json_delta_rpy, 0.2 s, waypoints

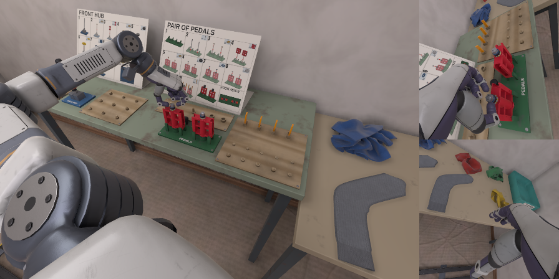R 425 -440 254, 0 0 -100, 100 0 0, 96, tips 15 -12 123, 21 106 124, 4 106 125, -13 107 122, -28 104 102. L 396 560 111, 0 0 -100, -79 61 0, 11, tips 17 -28 106, 18 -65 108, 6 -44 74, -10 -40 66, -22 -39 60. Base. Head 47 46. Camera 104 60 534, 47 51 -72, 74 -68 0

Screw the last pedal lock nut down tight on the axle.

{"right": {"position": {"x": 0.3, "y": -0.3, "z": -0.2}, "thumb": {"thumb_x": -0.1, "thumb_y": 0.0, "thumb_z": 0.0}}, "left": {"position": {"x": -0.8, "y": 0.6, "z": 0.6}, "rotation": {"roll": 0.2, "pitch": -0.1, "yaw": 21.3}, "thumb": {"thumb_x": -0.2, "thumb_y": 0.9, "thumb_z": -0.1}, "index": {"index_x": -0.1, "index_y": -0.3, "index_z": 0.5}, "middle": {"middle_x": -0.1, "middle_y": -0.2, "middle_z": 0.1}, "ring": {"ring_x": 0.0, "ring_y": 0.1, "ring_z": 0.0}, "little": {"little_x": 0.6, "little_y": 0.0, "little_z": -0.6}}, "base": {"forward": 0.0, "left": 0.1, "turn_left": 0.0}}
